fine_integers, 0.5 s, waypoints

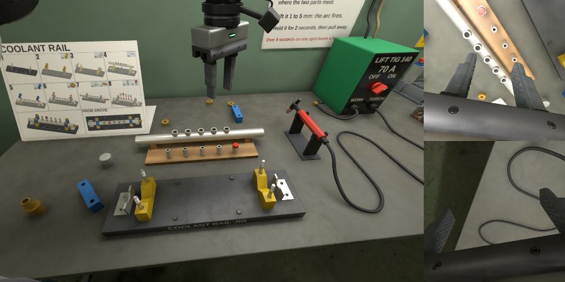R 361 -330 216, 8 -5 -100, 56 83 0, 110. L 482 94 226, 0 0 -100, -88 47 0, 46. Base. Head 14 43. Camera 121 21 402, 71 18 -68, 25 -97 0
36146,-33033,21628,8975,29147,-425,11000,48218,9396,22629,16182,-26886,35,4555,0,0,0,2496,7418

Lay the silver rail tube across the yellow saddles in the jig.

36146,-33035,21653,8973,29144,-425,11000,50881,14180,20956,23913,-20377,-10,4555,-1,3,3,2493,7413
